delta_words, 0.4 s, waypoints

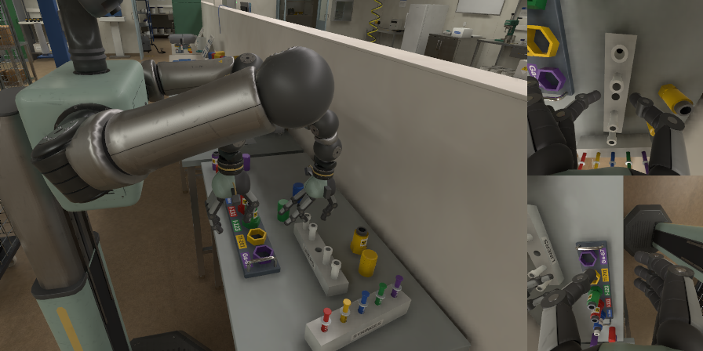R -69 501 651, 0 100 0, -96 0 -28, 57, tips 0 -38 145, 23 36 146, 0 37 147, -23 36 146. L 169 591 791, -5 100 -1, 97 5 24, 42, tips 0 31 145, 23 -102 129, 0 -29 146, -23 -98 134. Base. Camera 721, 1 49 87, 100 -2 0

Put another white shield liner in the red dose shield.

R right 0t500500500i500500500m500500500r500500500 L down 4 away 1 tipaway 0 open 1t500501500i500500500m500499500r500496497
